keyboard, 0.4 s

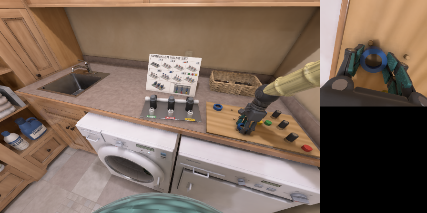R 482 527 439, 0 100 0, 20 0 98, 55. Base. Camera 558, 0 65 76, 100 0 0

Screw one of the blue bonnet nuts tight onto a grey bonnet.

> a4 r34 w1 q1 x10
